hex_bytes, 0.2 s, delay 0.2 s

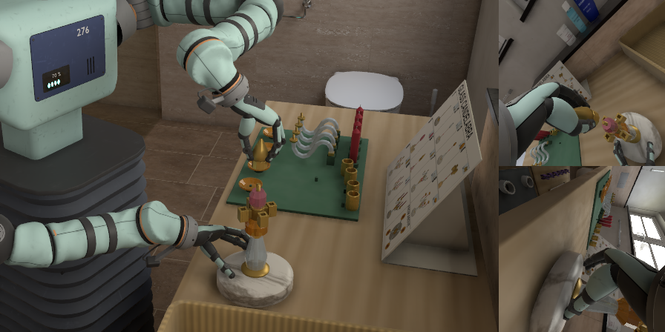R -1 781 1038, 74 59 -33, 45 -7 89, 79, tips 4 -6 104, 14 86 104, 3 85 105. L 33 532 1020, 0 100 0, -100 0 -8, 18, tips 13 -23 104, 20 -53 105, 5 -55 105. Base. Camera 818, 1 48 88, 100 -2 0

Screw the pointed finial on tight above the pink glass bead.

8008008008008008000718008008008008008008008008007F6805807800800800F45800800800800800800800800800800800800
